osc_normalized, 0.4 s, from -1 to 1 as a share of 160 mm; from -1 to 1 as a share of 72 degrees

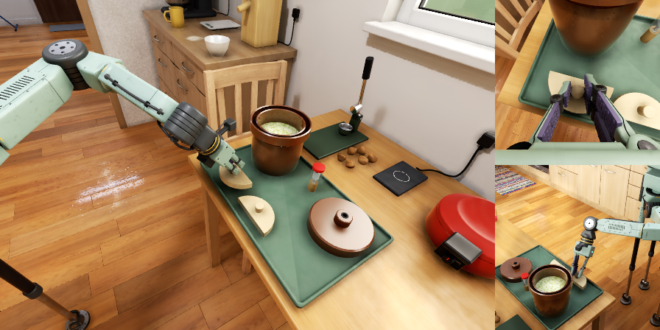R 787 -47 82, 56 15 -82, 26 -97 0, 23. Camera 515 -507 569, 43 60 -67, 85 -53 6

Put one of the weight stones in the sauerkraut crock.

[0.036, 0.007, 0.606, 0.000, 0.000, 0.000, 0.78]
